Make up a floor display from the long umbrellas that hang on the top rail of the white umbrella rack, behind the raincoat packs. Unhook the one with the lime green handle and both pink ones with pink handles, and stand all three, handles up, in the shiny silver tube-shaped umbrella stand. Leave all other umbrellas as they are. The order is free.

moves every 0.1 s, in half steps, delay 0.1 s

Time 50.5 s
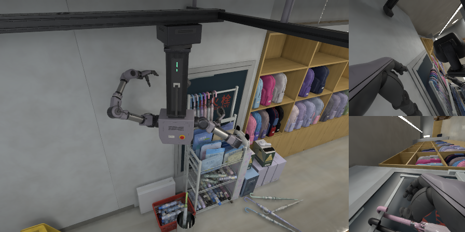C533 R618765698471436571593500537025t515527624i522567625m505567625r487567622l468568610e635782582 L453663642549581531450556433096t515512623i526395624m505394625r484394622l460398603e387694563

hold
hold
R500500500
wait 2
R498484506
R495466514
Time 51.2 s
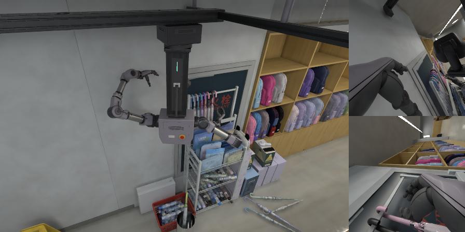C533 R617764698472436571593500537025t515527624i522567625m505567625r487567622l468568610e635781582 L453663642549581531450555433096t515512623i526395624m505394625r484394622l460398603e387694562

R491450524
R489442530
R487440533500498500500
R487446535
R487454535
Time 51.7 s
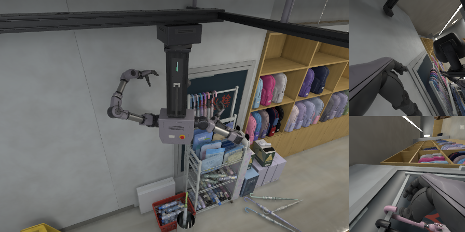C533 R614750706471436571593500538025t515527624i522567625m505567625r487567622l468568610e638778591 L453663642549581531450556433096t515512623i526395624m505394625r484394622l460398603e387694562

R487458533
R487464531
R489470532
R489476528
R489478524
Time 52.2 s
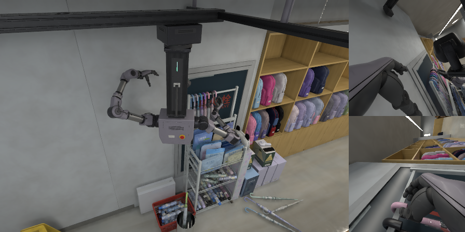C533 R611740714471436571593500538025t515527624i522567625m505567625r487567622l468568610e633787600 L453663642549581531450556433096t515512623i526395624m505394625r484394622l460398603e387694562

R491484518
R495488514
R498494508
R498496506
hold
